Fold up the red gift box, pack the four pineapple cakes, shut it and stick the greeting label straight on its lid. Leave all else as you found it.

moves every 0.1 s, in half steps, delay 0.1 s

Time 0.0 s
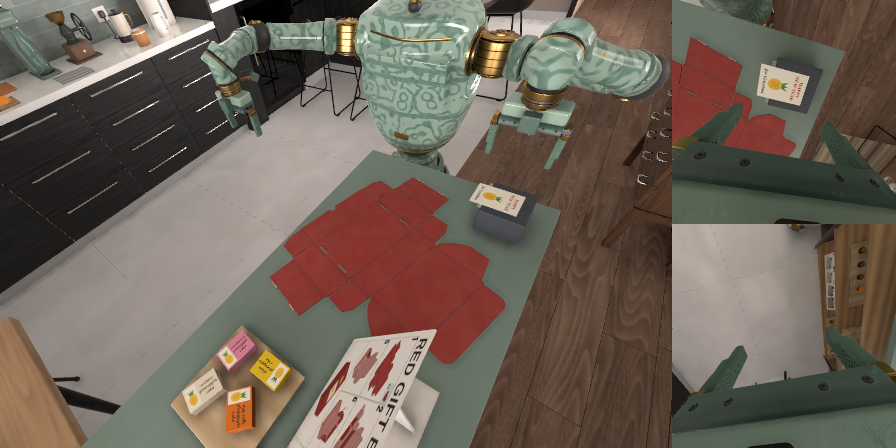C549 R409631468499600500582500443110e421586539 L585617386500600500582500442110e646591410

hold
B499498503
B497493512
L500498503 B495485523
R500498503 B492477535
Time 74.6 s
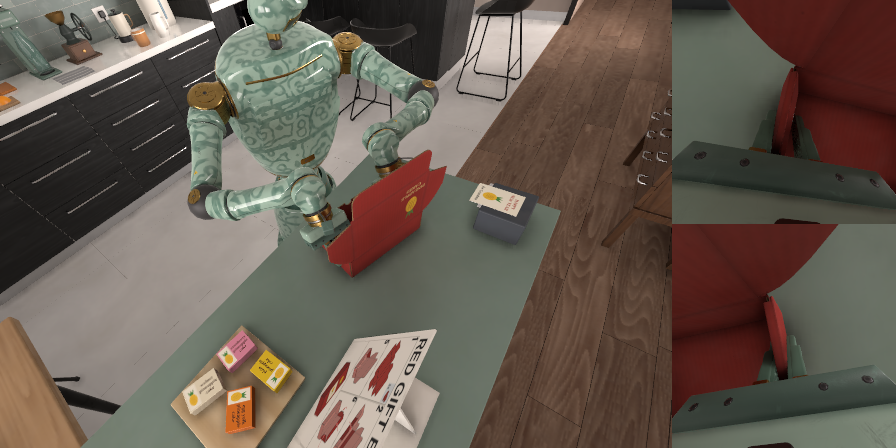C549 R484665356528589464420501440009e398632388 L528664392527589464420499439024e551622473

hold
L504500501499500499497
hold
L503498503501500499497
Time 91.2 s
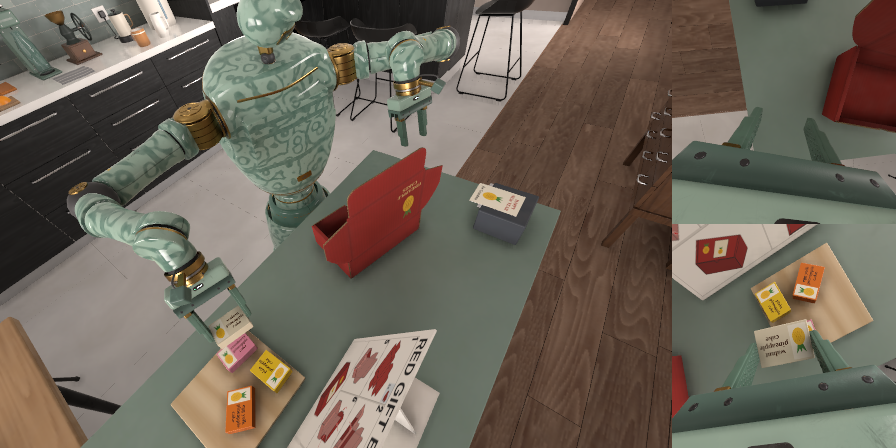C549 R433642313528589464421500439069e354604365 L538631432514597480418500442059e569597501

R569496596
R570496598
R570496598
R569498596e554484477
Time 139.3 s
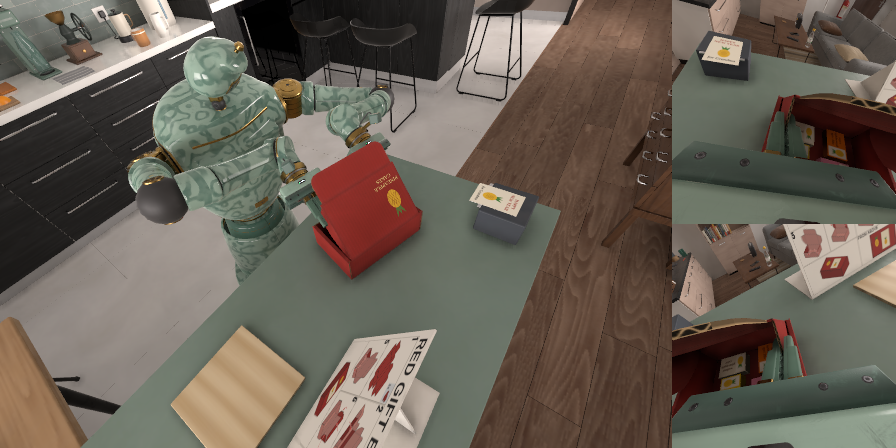C549 R478638367551547428417506445002e403596354 L519638399555547431424494435002e521634498

hold
R497506503503498503522 L500502500
hold
hold
hold
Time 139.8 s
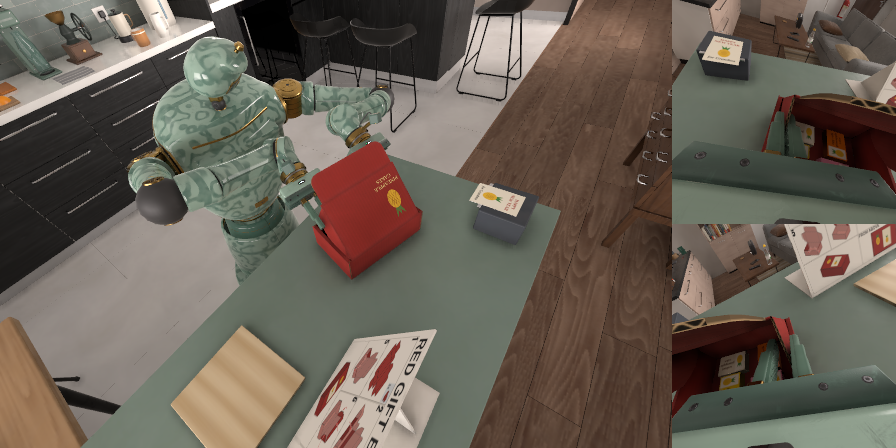C549 R478639367551548429417506445024e402597354 L519638399555547431424494435002e521634498

R496494504
R474480522501496501500
R453464536503494503500
R454466526515494498503
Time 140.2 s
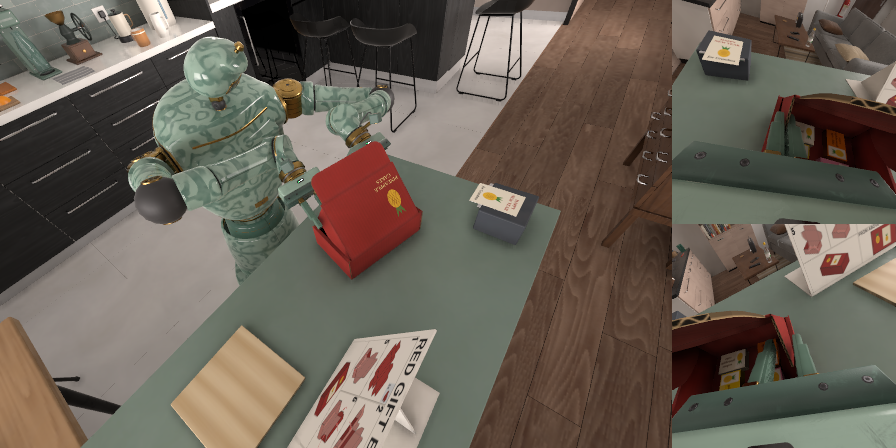C549 R475636370552549430418505443024e400592354 L519638399555548431424494435002e521634498

R466480507528498493504
R474490493536500490500
R480488489536500490500
R480488489538500489500
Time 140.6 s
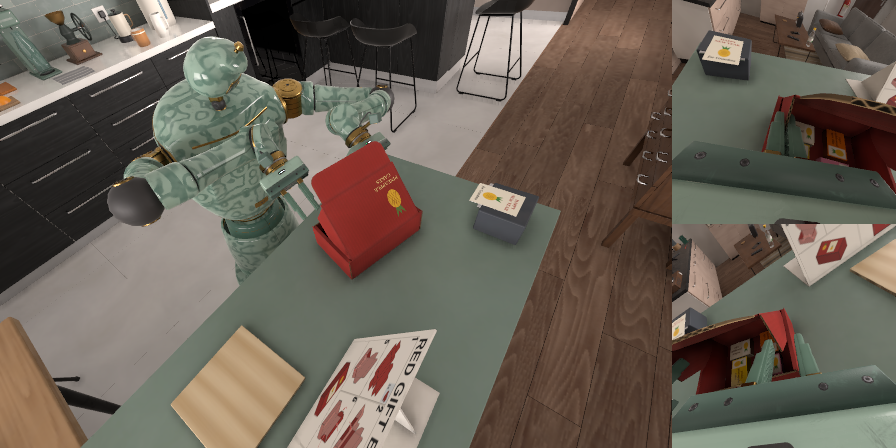C549 R468632371555558440419518444028e392593349 L519638399555548432424494435002e521633498

R480488489538502489504
R481490491538502489500
R484488494538500489500
R488488495538500489500
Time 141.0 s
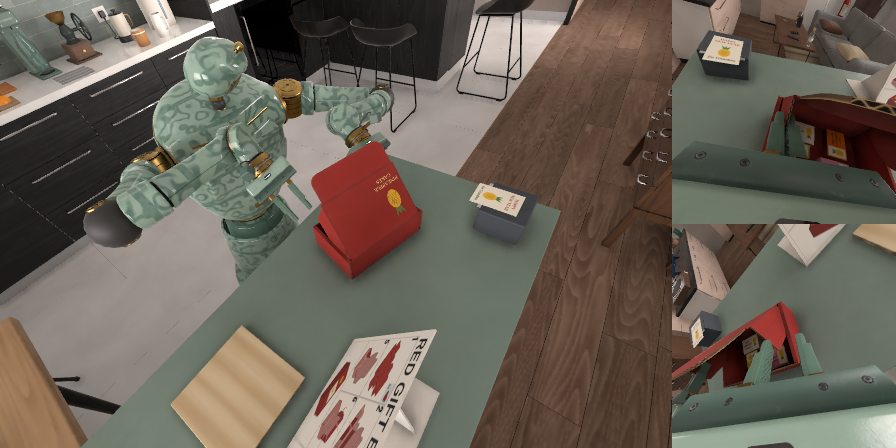C549 R464630369560568459422541454032e378600340 L519638399555548432424494435002e521633498

R494488497538500489504
R500488500538500489500
R504488504538500489500
R507488504538500489500
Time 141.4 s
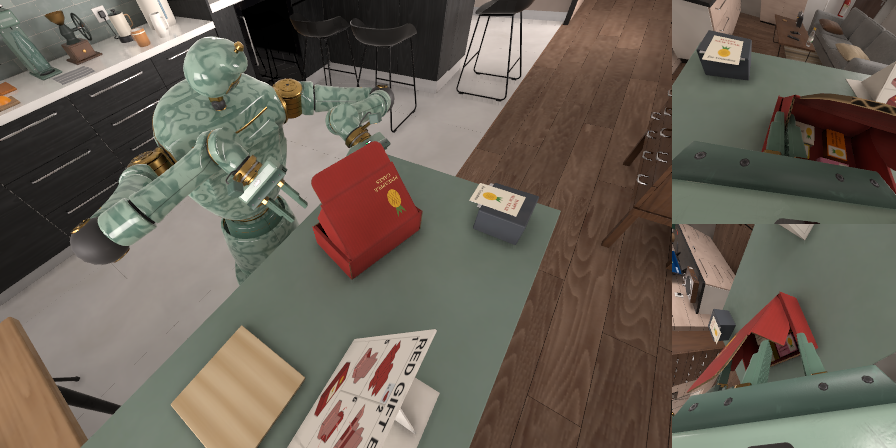C549 R463627369566572479426559467036e370606337 L519638399555548432425494435002e521633498

R507488504538500489505
R506488505536500487500
R507488507536502487500
R509488505538502489500
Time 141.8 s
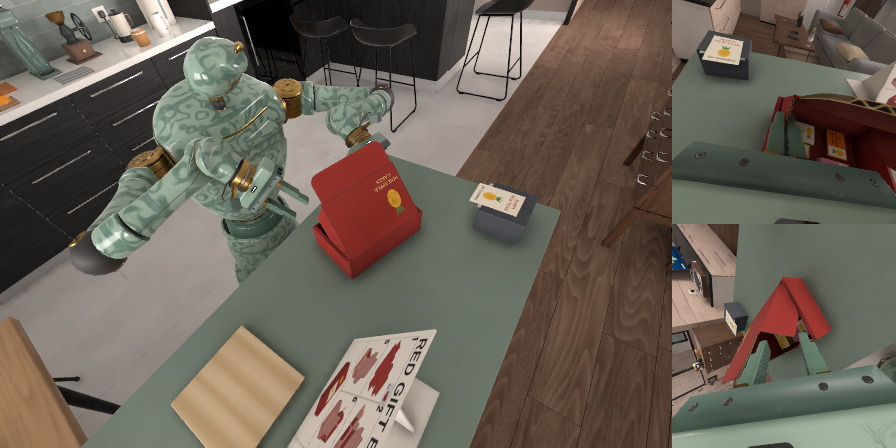C549 R464625370571570496430570483041e367611335 L519638399555548432425494435002e521633498

R507486504538500489504
R507484504538500489500
R506484505538500489500
R507484504536500487500
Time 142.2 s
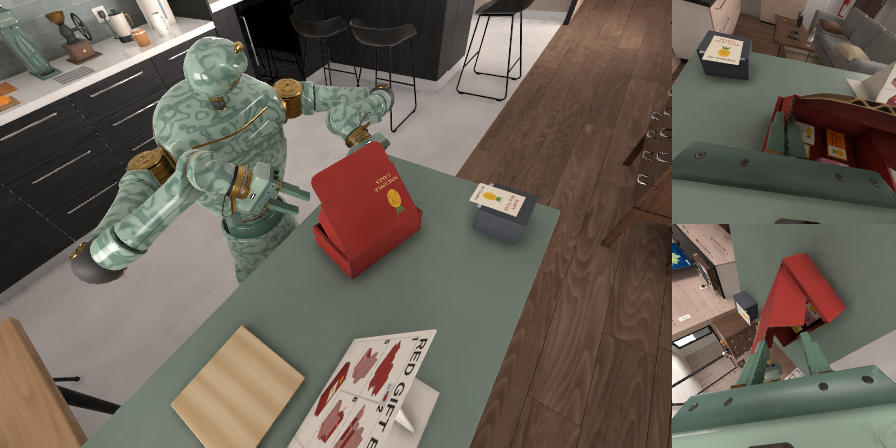C549 R466623371577563513436577504045e364617334 L519638399555548432425494435002e521633498

R507486504536500487504
R507484504538500489500
R507484501538500489500
R507484501538502489500
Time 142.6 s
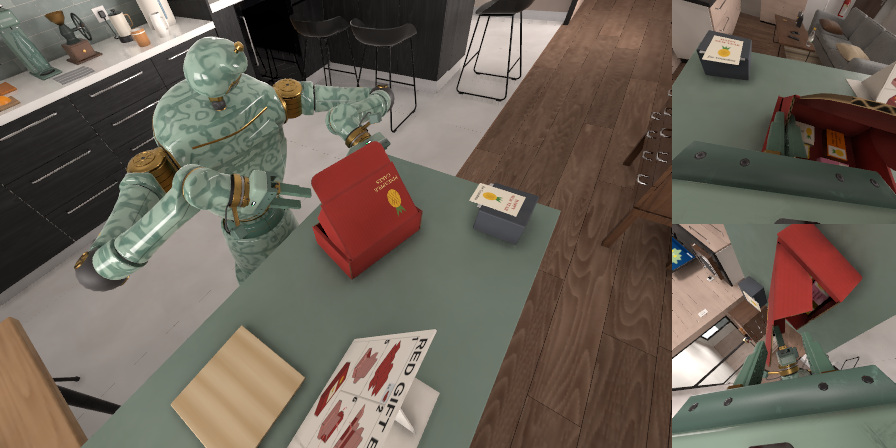C549 R468619372582549530443578528049e361625334 L519638399555548432425494435002e521633498

R507484504538500489504
R507482504536500487500
R509482502536500487500
R511486502534502490500
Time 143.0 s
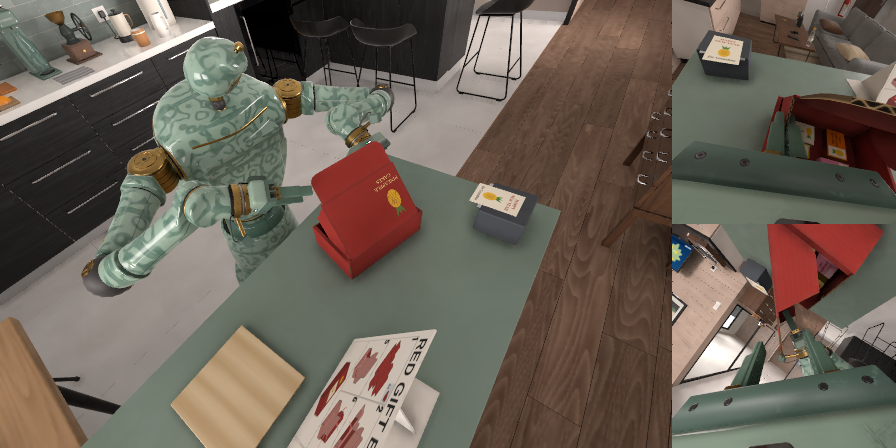C549 R469616372585534540449573546053e360630334 L519638399555548432425494435002e521633498

R519490509529500492497
R535498518520500494500
R546506524
R533506517
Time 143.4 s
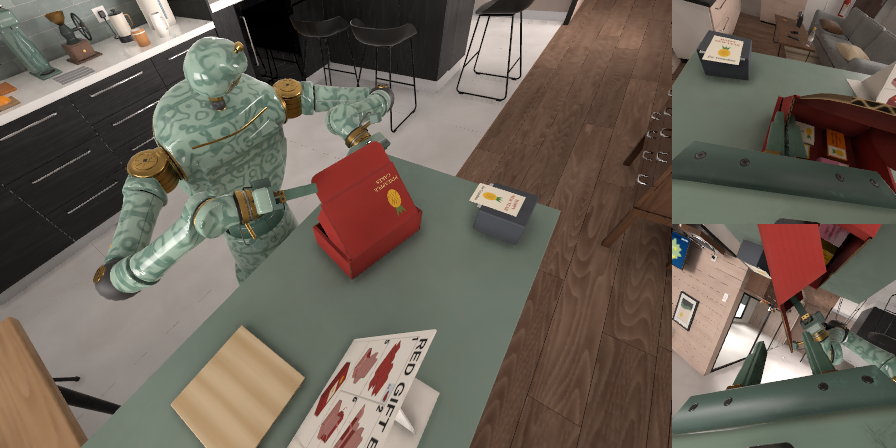C549 R474614374587520546453565560050e363636335 L519638399555548432425494435002e521633498

R512502508
hold
R499500499500500500495
hold
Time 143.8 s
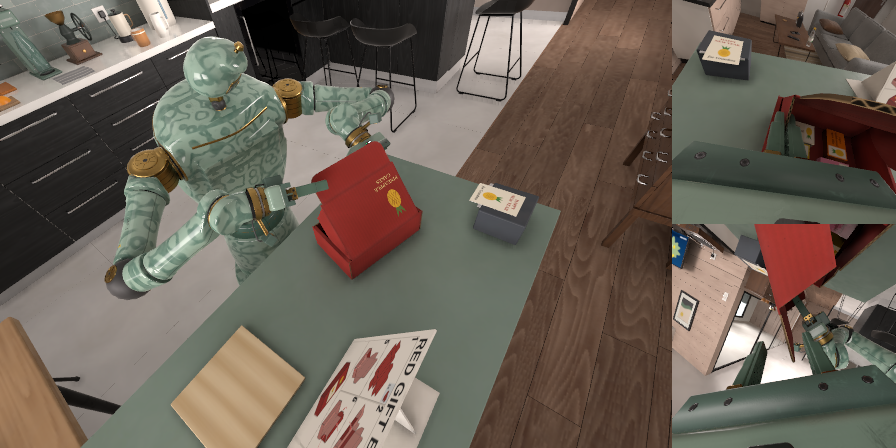C549 R478615376587520546453565561045e367636336 L519638399555548432425494435002e521633498

R500500500500500500495
hold
R499498501500500500495
hold
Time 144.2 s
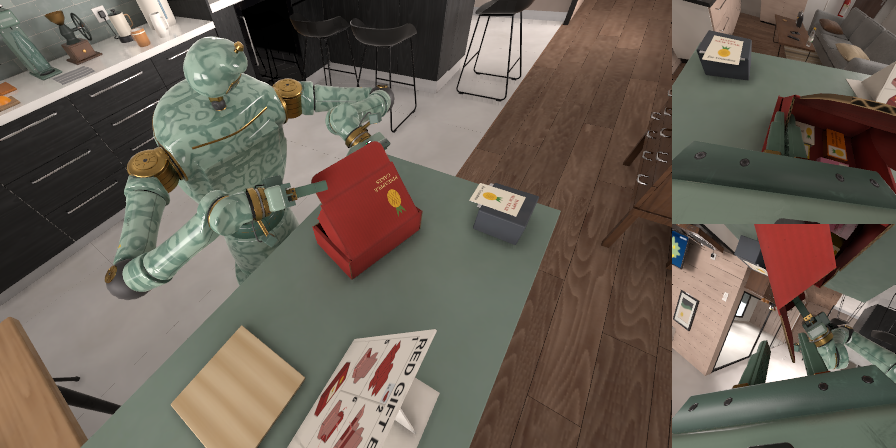C549 R478615376587520546453564561035e367636336 L519638399555548432425494435002e521633498

R500500500500500500495
R500500500
R500500500500500500495
hold
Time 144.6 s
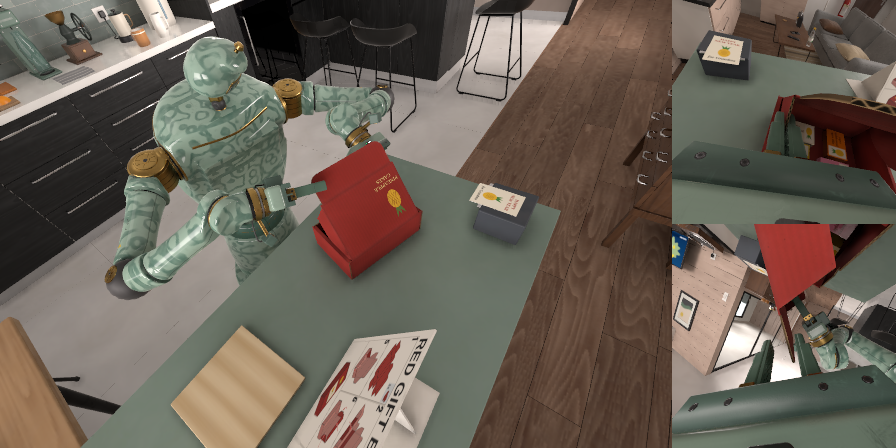C549 R478615376587520546453564561025e367637336 L519638399555548432425494435002e521633498

R500498500500500500495
hold
R500500500500500500495
hold
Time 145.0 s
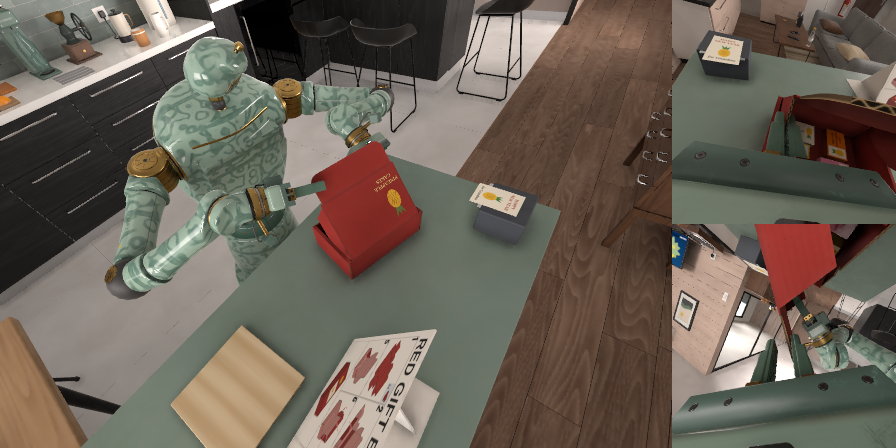C549 R478615376587520546453564561020e367636336 L519638399555548432425494435002e521633498

R500500500500500500495
hold
R499498501500500500497
hold
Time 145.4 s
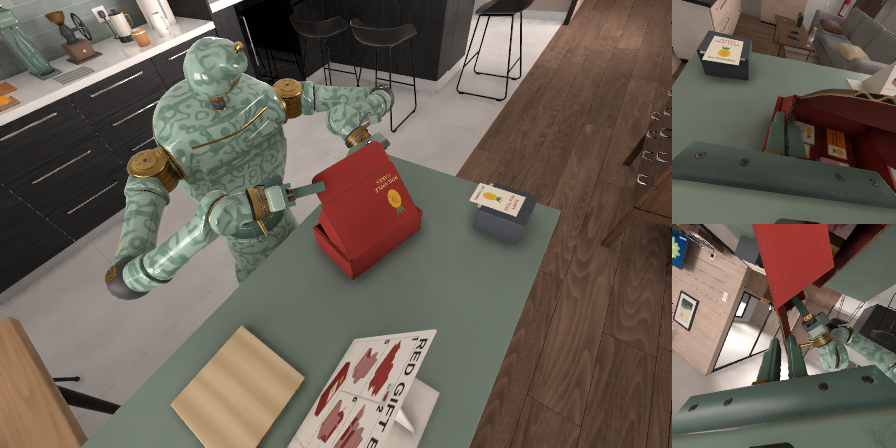C549 R478615376587520546453564561005e367637336 L519638399555548432425494435002e521633497

R500498500499500499497
R500498500
R500498500
R499500501491502492500
